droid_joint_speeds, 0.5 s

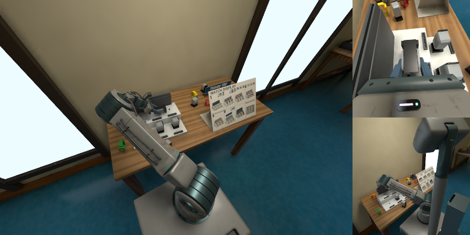R joints -28 63 -37 79 -14 56 112, 647 -91 118, -9 -71 -70, -99 12 0, 41. Torso joints 597. Base. Camera -6 113 787, 59 -32 -74, -47 -88 0

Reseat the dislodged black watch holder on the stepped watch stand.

[0.75, -0.61, 0.56, 0.12, 0.55, -0.06, -0.86, 0.72, 0.000, 0.000, 0.000, 0.000]
